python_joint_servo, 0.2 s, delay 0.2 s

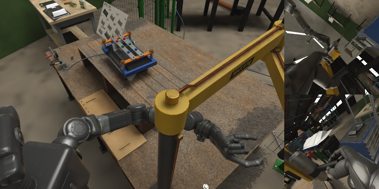R joints 95 32 -78 69 -93 28 -98, 697 -64 566, 26 92 -29, 96 -27 0, 16, tips 16 33 124, 21 62 125, 5 67 124, -12 61 122, -28 63 109. L joints 50 44 -30 96 95 -21 -128, 640 218 538, 97 -4 25, 4 100 0, 62, tips 15 -9 125, 24 -85 126, 6 -85 126, -10 -40 66, -22 -39 60. Torso joints 380. Base. Camera 356 -96 1090, -14 67 -73, 99 15 -5
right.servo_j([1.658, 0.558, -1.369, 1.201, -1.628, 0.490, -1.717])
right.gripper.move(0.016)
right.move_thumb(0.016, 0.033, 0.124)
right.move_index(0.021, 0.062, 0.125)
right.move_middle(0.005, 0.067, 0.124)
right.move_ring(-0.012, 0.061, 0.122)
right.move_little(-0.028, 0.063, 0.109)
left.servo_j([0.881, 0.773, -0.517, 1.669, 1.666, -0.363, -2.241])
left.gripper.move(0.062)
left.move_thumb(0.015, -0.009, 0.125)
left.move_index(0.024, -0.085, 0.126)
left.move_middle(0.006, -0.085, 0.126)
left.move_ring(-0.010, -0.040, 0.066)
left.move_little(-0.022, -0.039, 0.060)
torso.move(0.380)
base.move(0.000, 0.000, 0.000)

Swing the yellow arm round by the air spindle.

right.servo_j([1.660, 0.556, -1.373, 1.200, -1.638, 0.491, -1.706])
right.gripper.move(0.020)
right.move_thumb(0.016, 0.031, 0.124)
right.move_index(0.021, 0.064, 0.125)
right.move_middle(0.005, 0.068, 0.124)
right.move_ring(-0.012, 0.063, 0.122)
right.move_little(-0.028, 0.065, 0.109)
left.servo_j([0.966, 0.659, -0.501, 1.495, 1.724, -0.442, -2.376])
left.move_thumb(0.015, -0.008, 0.125)
left.move_little(-0.021, -0.039, 0.060)
